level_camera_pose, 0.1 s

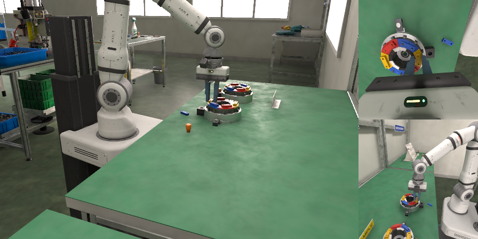R 122 322 1088, 0 100 0, -93 0 38, 18. Base. Camera 389, 0 35 94, 100 -1 0
R531581522500600500407500538018 B500500500

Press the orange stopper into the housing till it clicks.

R531580522500600500407500538026
